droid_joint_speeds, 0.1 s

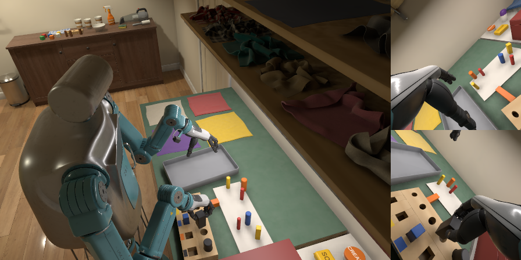R joints 12 25 -41 132 5 -88 34, 363 -105 124, 0 0 -100, 96 27 0, 28, tips 15 27 124, 21 69 125, 4 69 126. L joints 25 -1 -24 130 -8 -115 19, 428 117 243, 0 0 -100, -100 0 0, 96, tips 15 12 123, 21 -106 124, 4 -106 125. Torso joints 368. Base. Camera 265 -756 1033, 13 79 -60, 98 -20 -6

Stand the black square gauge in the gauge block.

[-0.57, 0.25, 0.17, 0.40, -0.31, 0.04, 0.39, 0.86, 0.000, 0.000, 0.000, 0.000, 0.000, 0.000, 0.000, 0.000, 0.000, 0.00, 0.00, 0.00, 0.00, 0.00, 0.00, 0.00, 0.00, 0.000, 0.000, 0.000, 0.000, 0.000, 0.000, 0.000, 0.000, 0.000, 0.000, 0.000, 0.000, 0.00]
